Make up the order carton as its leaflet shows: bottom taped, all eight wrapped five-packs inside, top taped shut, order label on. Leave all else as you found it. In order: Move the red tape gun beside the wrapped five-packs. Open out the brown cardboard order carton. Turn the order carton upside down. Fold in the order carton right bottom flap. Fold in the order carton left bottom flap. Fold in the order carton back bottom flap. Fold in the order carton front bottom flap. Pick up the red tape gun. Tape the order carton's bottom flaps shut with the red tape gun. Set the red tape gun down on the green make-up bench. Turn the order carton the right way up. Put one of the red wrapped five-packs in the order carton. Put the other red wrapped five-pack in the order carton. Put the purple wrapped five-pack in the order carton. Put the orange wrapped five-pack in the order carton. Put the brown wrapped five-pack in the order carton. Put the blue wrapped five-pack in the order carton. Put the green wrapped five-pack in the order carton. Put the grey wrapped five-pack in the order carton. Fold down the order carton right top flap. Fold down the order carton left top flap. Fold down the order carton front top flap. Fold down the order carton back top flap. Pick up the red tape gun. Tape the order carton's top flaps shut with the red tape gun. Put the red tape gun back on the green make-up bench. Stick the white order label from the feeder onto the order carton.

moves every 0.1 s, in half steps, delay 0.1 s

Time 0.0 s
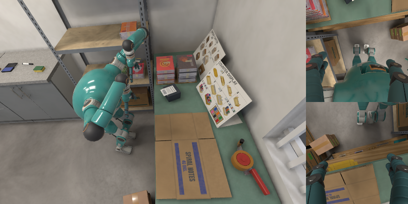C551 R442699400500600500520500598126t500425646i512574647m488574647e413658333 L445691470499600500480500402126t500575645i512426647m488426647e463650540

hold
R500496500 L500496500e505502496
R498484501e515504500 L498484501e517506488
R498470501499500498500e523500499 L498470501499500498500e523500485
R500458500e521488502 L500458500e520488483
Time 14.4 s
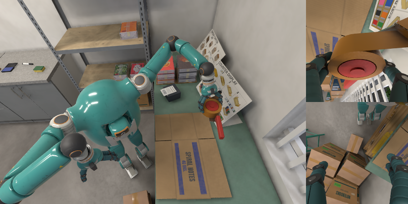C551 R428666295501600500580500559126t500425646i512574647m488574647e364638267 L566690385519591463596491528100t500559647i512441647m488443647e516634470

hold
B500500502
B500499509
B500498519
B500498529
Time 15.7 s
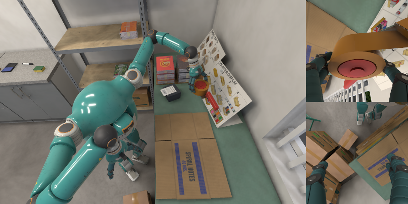C551 R455666303500600500555500584126t500425646i512574647m488574647e409638255 L554690436530591472580492559100t500559647i512441647m488443647e473634500

B500494580
B500494580
B500494578
B499494576
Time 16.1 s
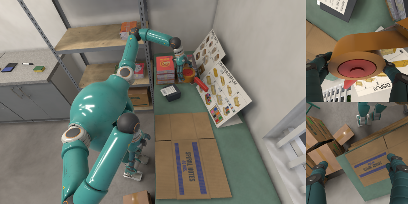C551 R470666313500600500536500593126t500425646i512574647m488574647e432638256 L538690464536591479566492575100t500559647i512441647m488443647e450634508

B499494572
B499495566
Li500526500 B500495560
B500496553
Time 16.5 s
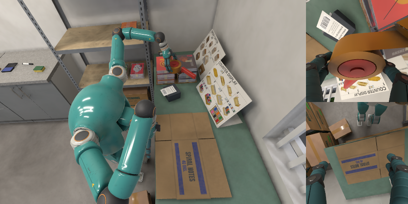C551 R482666326500600500515500599126t500425646i512574647m488574647e458638262 L515690489539591487548491587100t500559647i512441647m488443647e420634512

B500497545
B500497535
B500498526
B500499516
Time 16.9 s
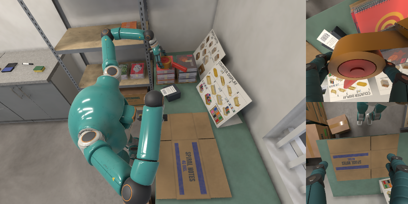C551 R489666336500600500501500600126t500425646i512574647m488574647e473638269 L499690501541591493535492593100t500559647i512441647m488443647e401634511

B500499507
hold
hold
hold
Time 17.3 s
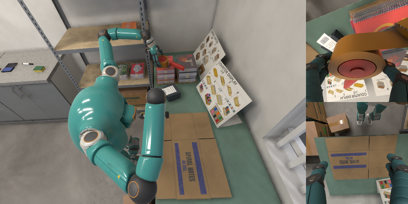C551 R490666338500600500498500600126t500425646i512574647m488574647e477638270 L495690504541591494532492594100t500559647i512441647m488443647e397634511

hold
L505500512
L512504523500498498500
L521510543498496498500
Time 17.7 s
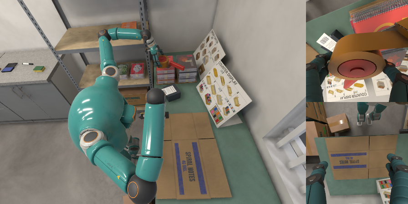C551 R490666338500600500498500600126t500425646i512574647m488574647e477638270 L496690504541591494532491594100t500559647i512441647m488443647e398634511

L528514558498496498500
L533518568498496496500
L533518568498496496500
L526522556498496498500
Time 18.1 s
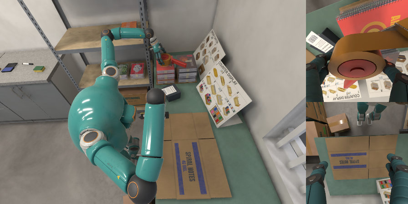C551 R490666338500600500498500600126t500425646i512574647m488574647e477638270 L502694516542590494529493595100t500559647i512441647m488443647e403635512

L519526541498496498500
L510528521
L503526508
L500524500
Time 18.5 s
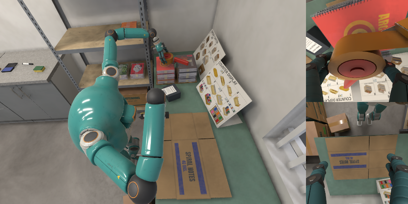C551 R490666338500600500498500600126t500425646i512574647m488574647e477638270 L506700526543590493527494596100t500559647i512442647m488443647e409637513

L500522500
L500518500
L500510500
L498504498
